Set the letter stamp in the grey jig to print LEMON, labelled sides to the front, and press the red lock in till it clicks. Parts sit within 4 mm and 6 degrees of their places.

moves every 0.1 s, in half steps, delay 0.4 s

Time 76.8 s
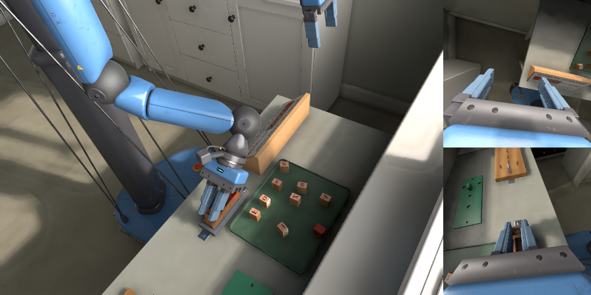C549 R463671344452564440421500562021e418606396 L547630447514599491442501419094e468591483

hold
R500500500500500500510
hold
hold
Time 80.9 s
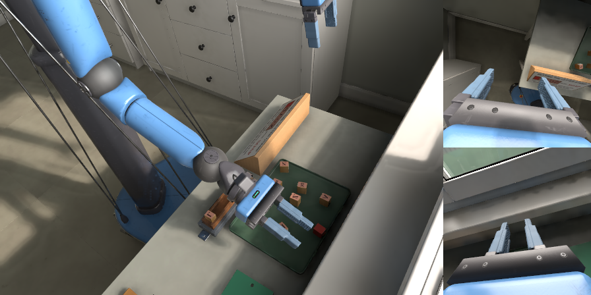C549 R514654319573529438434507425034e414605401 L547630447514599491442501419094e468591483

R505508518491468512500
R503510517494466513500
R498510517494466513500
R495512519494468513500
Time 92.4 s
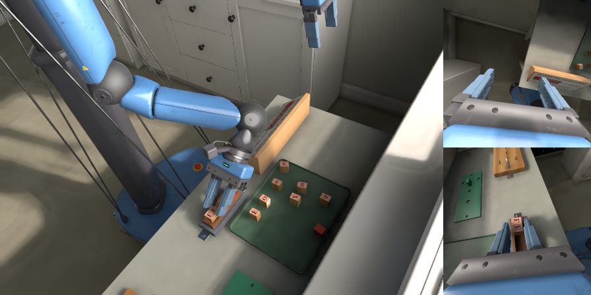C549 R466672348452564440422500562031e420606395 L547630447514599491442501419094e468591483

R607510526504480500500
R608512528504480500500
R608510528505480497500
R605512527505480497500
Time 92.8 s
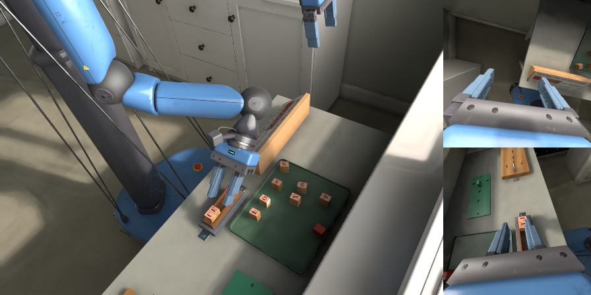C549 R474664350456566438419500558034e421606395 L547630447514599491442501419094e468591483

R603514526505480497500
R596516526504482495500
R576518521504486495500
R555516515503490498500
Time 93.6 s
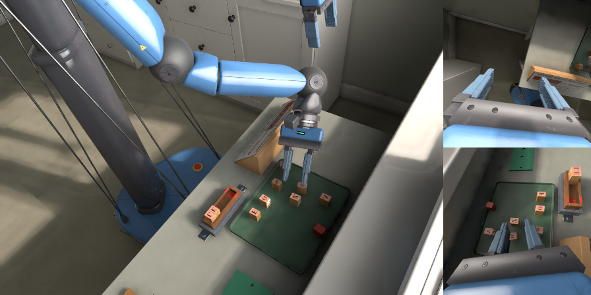C549 R517671361476570433406500534034e456598397 L547630447514599491442501419094e468591483

hold
hold
R502504499500502500500
R502510499500504500500
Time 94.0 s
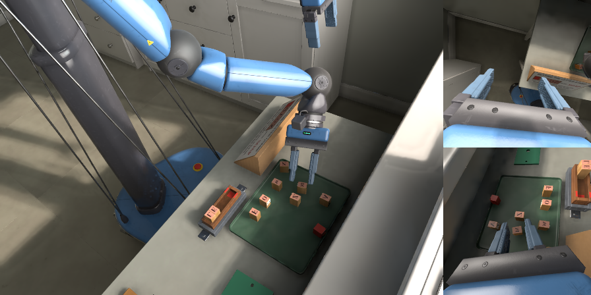C549 R520672362478571433405499531034e461596398 L547630447514599491442501419094e468591483

R502516499
R500520500
R500514500
R500508500
R500504500
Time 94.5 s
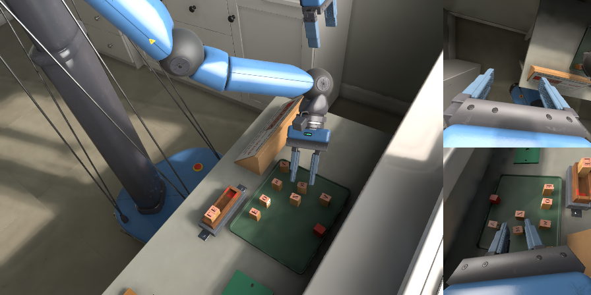C549 R520674362477571433405500533034e463595398 L547630447514599491442501419094e468591483

hold
hold
R500498500500500500466
hold
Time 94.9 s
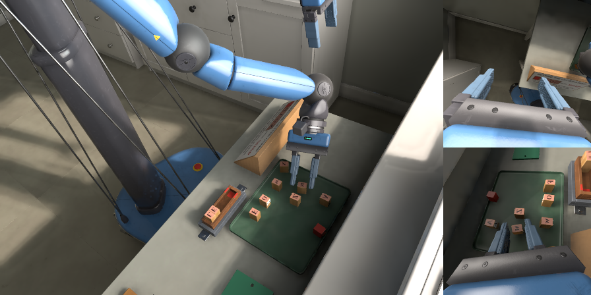C549 R521677362476571433406500533034e466593398 L547630447514599491442501419094e468591483

hold
R500500500
hold
hold
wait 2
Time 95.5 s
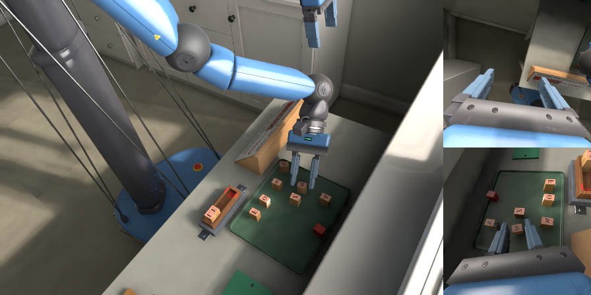C549 R520677362476571433406500533034e466593398 L547630447514599491442501419094e468591483

R500492500
R498484501
R490468499500502500500
R476452495500506500500
R453446490500510500500
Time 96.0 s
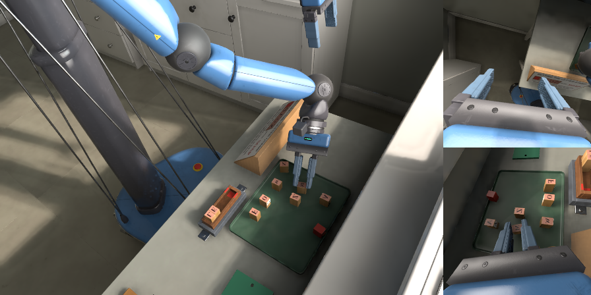C549 R521677362476571433406500533021e467593398 L547630447514599491442501419094e468591483

R430450487498512501500
R415458484498514501500
R409466483498518501500
R406474480498518501500
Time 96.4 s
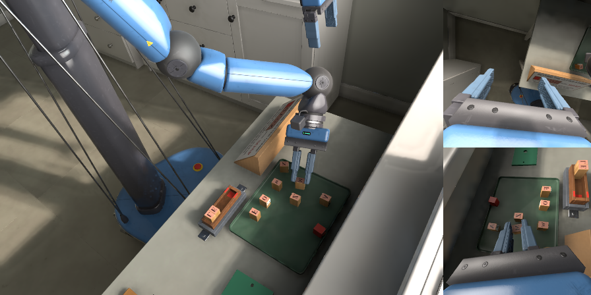C549 R518670362475571434406500535021e459597397 L547630447514599491442501419094e468591484

R404484481499518503500
R402496482499520503500
R405506483498518501500
R415520484498516501500
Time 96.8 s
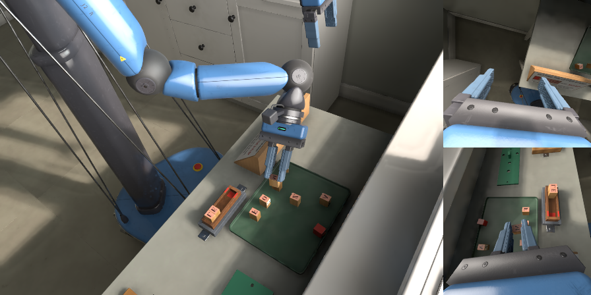C549 R501661358469571437410500544021e441603395 L547630447514599491442501419094e468591483

R430532487498514501500
R457534493500508500500
R480532498
R495522499500502500500
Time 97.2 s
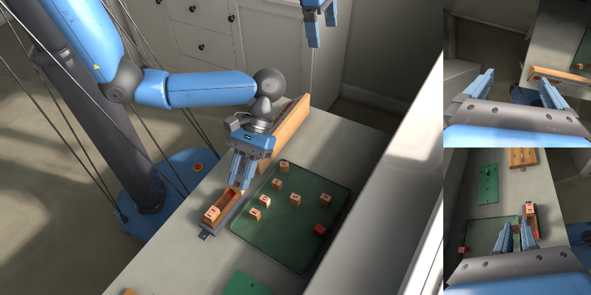C549 R480660354460571442417500556021e425606395 L547630447514599491442501419094e468591483

R499512498
R500504500
hold
hold
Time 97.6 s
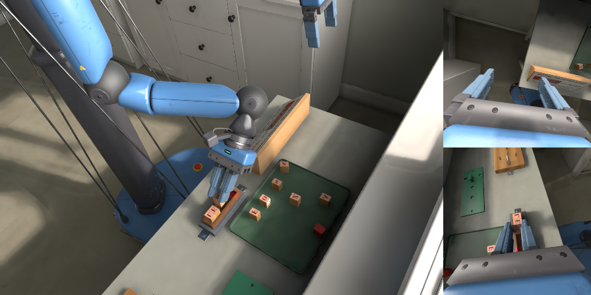C549 R470667352456571444421500562021e419606396 L547630447514599491442501419094e468591483

hold
R499500498
R498502497500498500500
R499504498
R497506499
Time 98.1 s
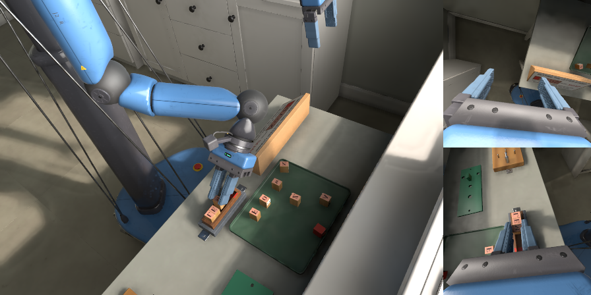C549 R469668352456570445422500562021e419606396 L547630447514599491442501419094e468591483

R497506499
R500508500
R500510500
R499508498
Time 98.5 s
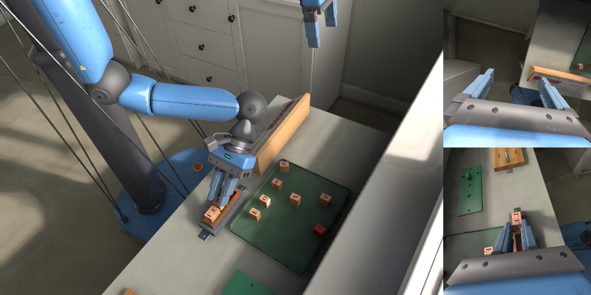C549 R469669352456570444421500562021e419606396 L547630447514599491442501419094e468591483

R498506497
R499506498
R500506500
R500504500
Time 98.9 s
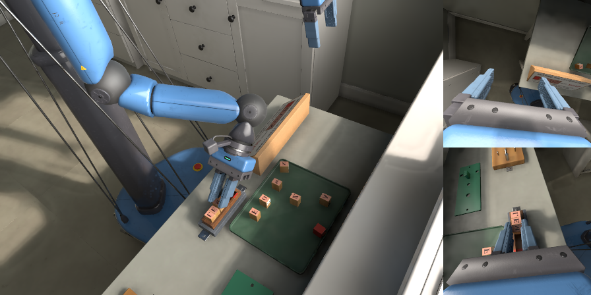C549 R469671351456570444421500562021e419606396 L547630447514599491442501419094e468591483

R500502500
hold
hold
R500500500500500500510
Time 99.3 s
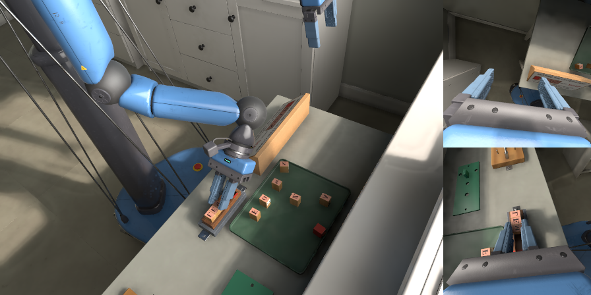C549 R469673351456570444421500562021e419606396 L547630447514599491442501419094e468591483

hold
hold
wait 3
R500496500
R500488500500500496500
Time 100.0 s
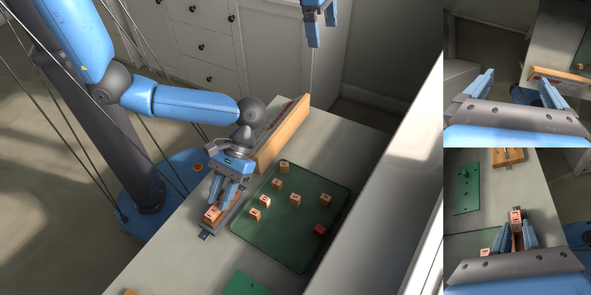C549 R469673351456570444421500562031e420606396 L547630447514599491442501419094e468591483

R502470499498500485500
R504446500495500475500
R513434490492496470503
R527436471488490470500
R528454468487490477500
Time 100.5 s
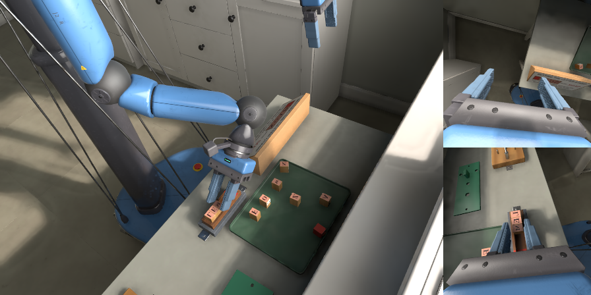C549 R469672351457571444421501562031e419606396 L547630447514599491442501419094e468591483

R516480484
R507496496499498498500
R502500499
hold
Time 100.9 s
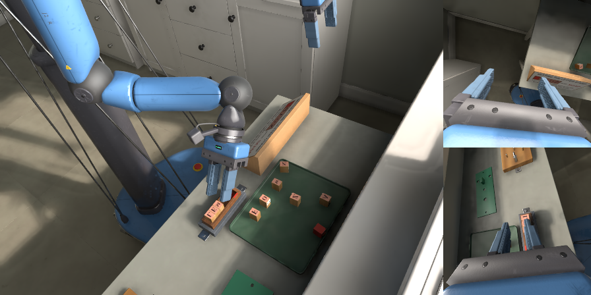C549 R472659348475575439421521558031e409605397 L547630447514599491442501419094e468591483

hold
hold
R525484474491490492500
R551468448479480484500
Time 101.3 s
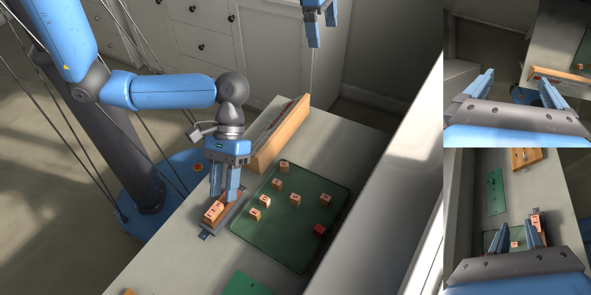C549 R475656346480575436421526556034e408605398 L547630447514599491442501419094e468591483

R561466437475476484500
R564468438474474487500
R563470441473472490500
R560474445474470494500
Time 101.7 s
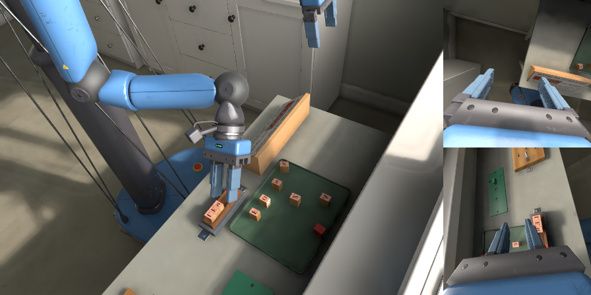C549 R477655344484573434420529552034e408605398 L547630447514599491442501419094e468591483

R559478450476470498500
R562478455475470501500
R559480459475470501500
R556482465476470502500
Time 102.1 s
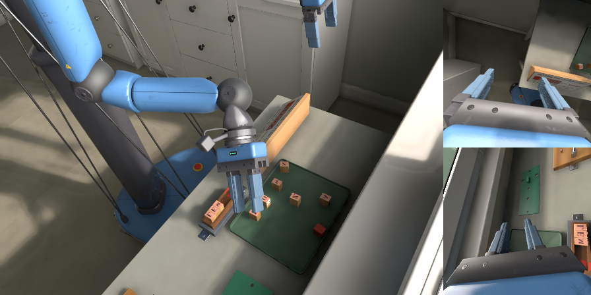C549 R489649332502562421416544532034e411605398 L547630447514599491442501419094e468591483

R555484471478468506500
R553488476476468507500
R552488482476468507500
R548490487479468507500
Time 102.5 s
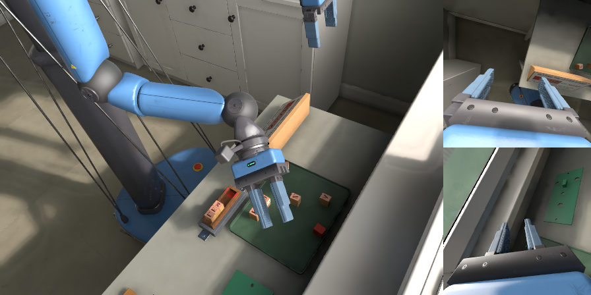C549 R504643320524544414413548501034e415606397 L547630447514599491442501419094e468591483

R546492492480468509500
R545492497480470509500
R542494501481470511500
R537496504483468510500
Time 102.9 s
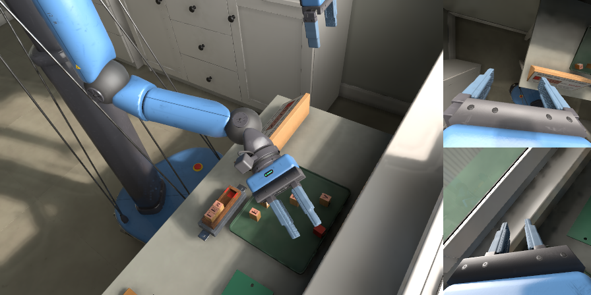C549 R516640315543531415414542472034e419606396 L547630447514599491442501419094e468591483

R534496508483468510500
R533498513481468511500
R530500515481468511500
R527500519483468510500
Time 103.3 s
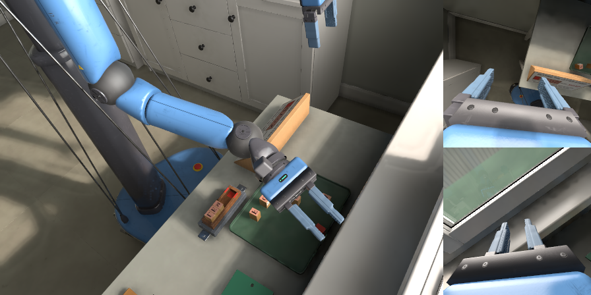C549 R526639314560522423421529446034e422606395 L547630447514599491442501419094e468591483

R524500521484468512500
R520504523484468512500
R515506526484468512500
R511504528484468512500
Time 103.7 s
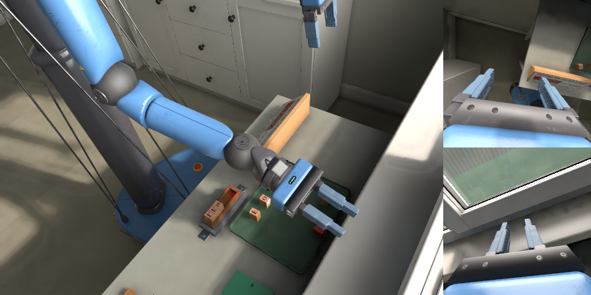C549 R533639317576518437435514425034e423606394 L547630447514599491442501419094e468591483

R508506530484468512500
R504508530485468513500
R498510533485466513500
R494510534485466513500
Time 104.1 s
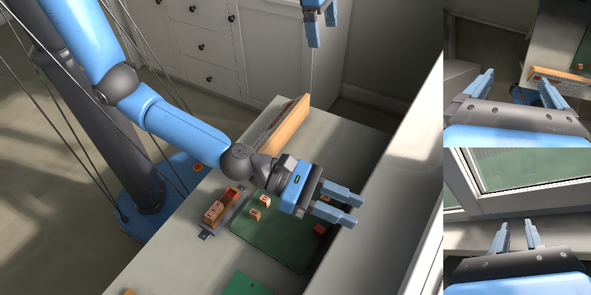C549 R538640322588518455455498411034e424606393 L547630447514599491442501419094e468591483

R488512535486468512500
R483514535487468514500
R478516534487468514500
R473518534488468516500
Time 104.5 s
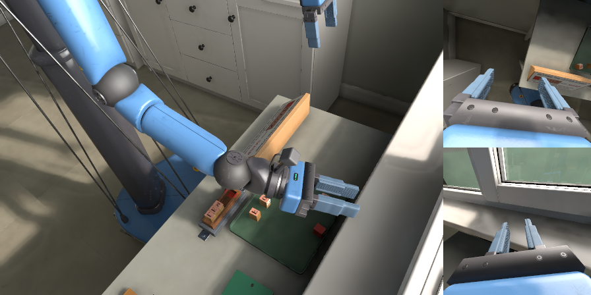C549 R539642329594523476480483404034e424606392 L547630447514599491442501419094e468591483

R467520535488468516500
R461522536488468516500
R455524535490468519500
R450526533493468520500
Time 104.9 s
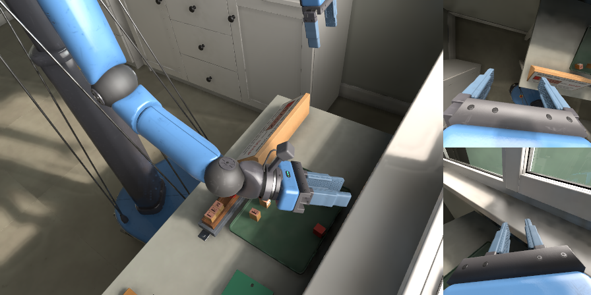C549 R535645337595532497506472404034e424606392 L547630447514599491442501419094e468591483

R443530533495468519500
R440532532496468521500
R436536530500468523500
R434540529505470525500
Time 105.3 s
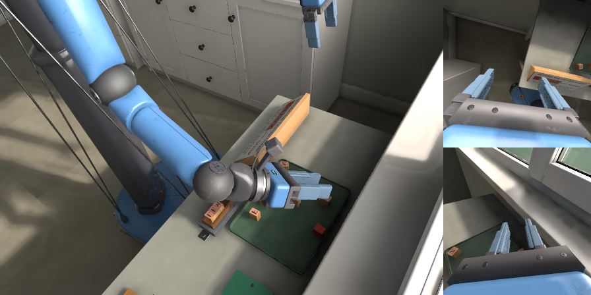C549 R526650344588544516533466412034e423606393 L547630447514599491442501419094e468591483

R434546526509474525500
R440548523514476524500
R453548518517482522500
R469544511517488518500
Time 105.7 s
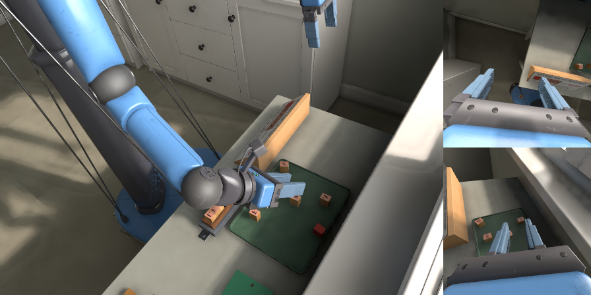C549 R515656351576557532556470422034e422606393 L547630447514599491442501419094e468591483

R485530506514494513500
R495516503508498507500
R498506501
hold
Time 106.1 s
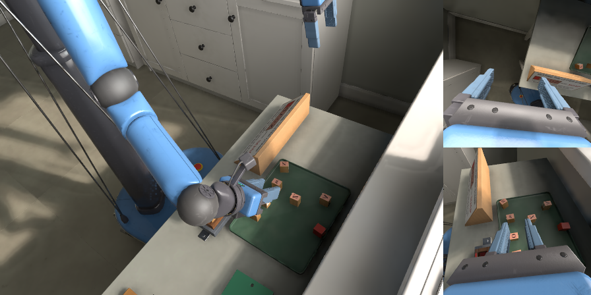C549 R500668356555565553574491434034e425605389 L547630447514599491442501419094e468591483

hold
R499506498
R501512497
R502516496
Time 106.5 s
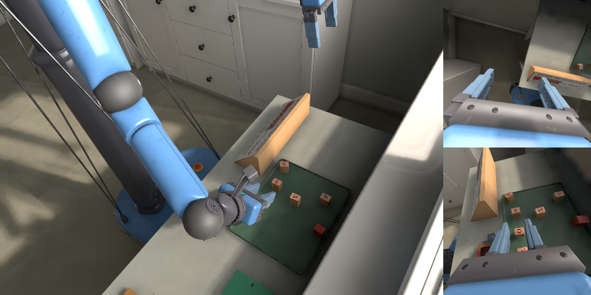C549 R498672357549564559577500436034e427605385 L547630447514599491442501419094e468591483

R501518497
R500514500
R498508501
hold
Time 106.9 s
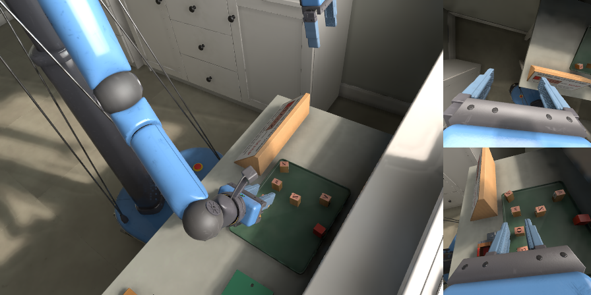C549 R497674357550564559577500436034e428605384 L547630447514599491442501419094e468591483

R500500500
R500500500500502500466
hold
hold
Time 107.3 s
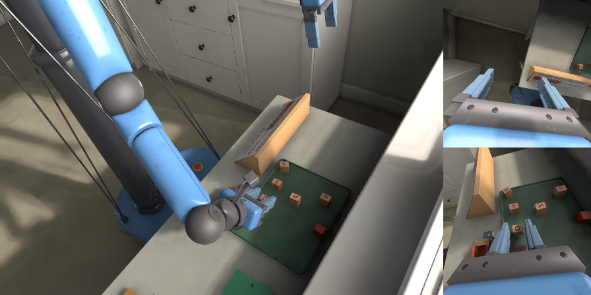C549 R498677357550564559577500436034e429604383 L547630447514599491442501419094e468591483

hold
hold
hold
hold
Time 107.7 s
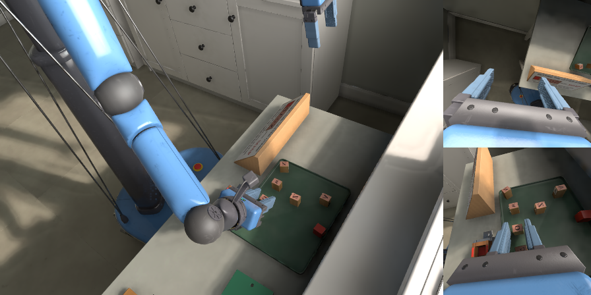C549 R498677357550564558576499435024e429605383 L547630447514599491442501419094e468591483

hold
R500492500497500499500
R502484499493500495500
R509470495487504489500
R514462492483510487500
R510474497488508491500
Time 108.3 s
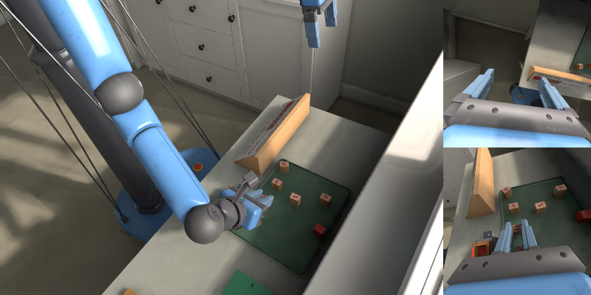C549 R498677357550564558576499435021e429605383 L547630447514599491442501419094e468591483

hold
hold
R501500497
hold
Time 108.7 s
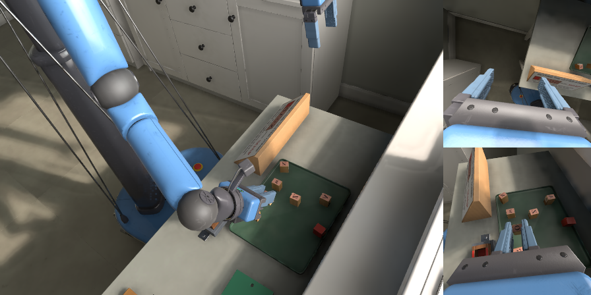C549 R499670356557566549573487433021e425605389 L547630447514599491442501419094e468591483

hold
R517492493498514492500
R535486485494528485500
R538486483493532483500
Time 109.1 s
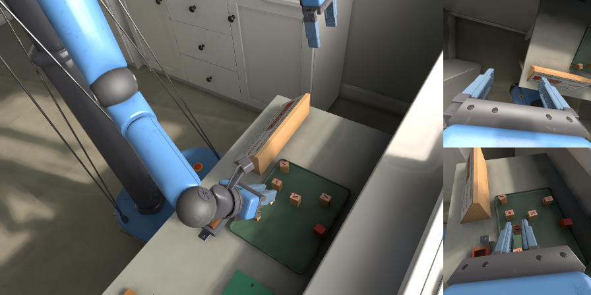C549 R500670355558566548572486432021e424606390 L547630447514599491442501419094e468591483

R540486482497534483500
R539486480500534484500
R534488478501534486500
R531488478503536485500
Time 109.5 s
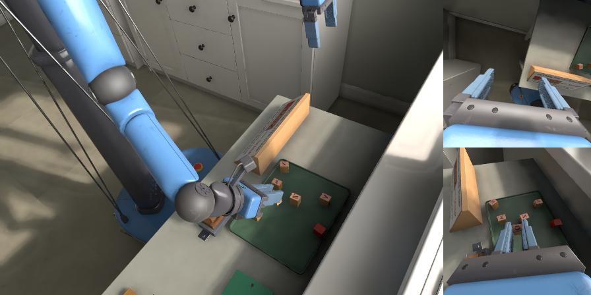C549 R505668353568563538561480424021e422606393 L547630447514599491442501419094e468591483

R529488479504536486500
R527488480506534487500
R525488479506534487500
R519490477506534487500
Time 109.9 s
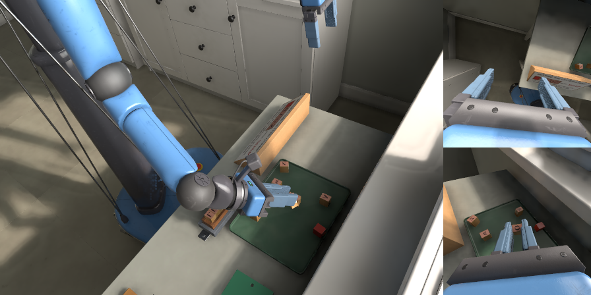C549 R513665349582554518537474411021e419606397 L547630447514599491442501419094e468591483

R515490478509534488500
R510492478509534488500
R509492479509534488500
R507492480510534490500
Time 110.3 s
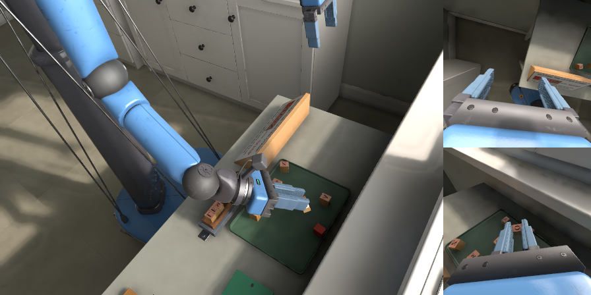C549 R519663344589545497509476403021e417606399 L547630447514599491442501419094e468591483

R502492480510534490500
R498492480510534490500
R494494481512534489500
R492494482512534489500
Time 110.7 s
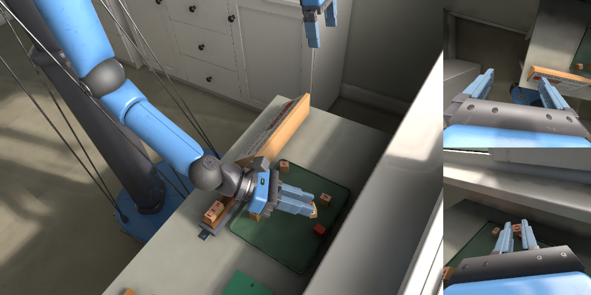C549 R522661339590538477482484403021e415605401 L547630447514599491442501419094e468591483

R488494484511532491500
R485494486511532491500
R481496488513534490500
R481496490513534490500
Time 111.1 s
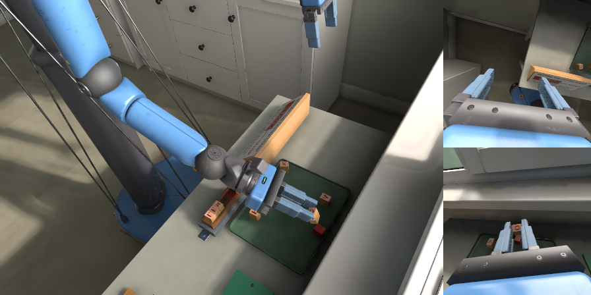C549 R521660335585534459459493409021e413605401 L547630447514599491442501419094e468591483

R477496492514534492500
R474498494514534492500
R472500495514534492500
R469498499514534492500
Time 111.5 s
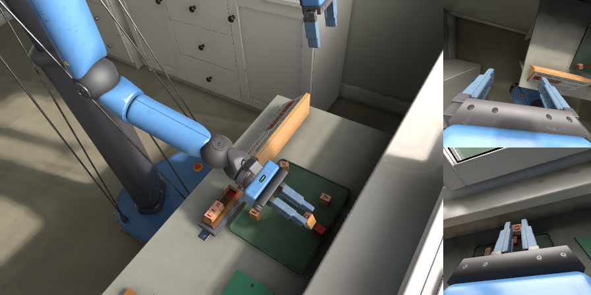C549 R518659331573533440435507425021e411605401 L547630447514599491442501419094e468591483

R469498502512532493500
R466500506513532495500
R466500508515534494500
R464502514516534496500
